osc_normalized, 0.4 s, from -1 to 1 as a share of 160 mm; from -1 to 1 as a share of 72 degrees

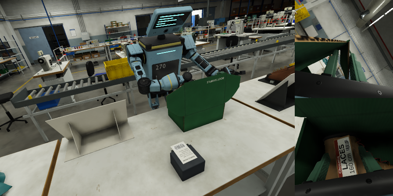R 523 50 113, 68 15 -71, 22 -98 0, 63. L 580 126 309, 34 -89 32, -68 0 73, 24. Base. Camera 1214 -535 636, -85 25 -46, 33 94 -12

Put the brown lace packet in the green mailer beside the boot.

[-0.028, -0.008, 0.139, 0.000, 0.000, 0.000, -0.15, -0.074, 0.147, -0.046, 0.005, 0.001, 0.002, 0.56, 0.000, 0.000, 0.000]
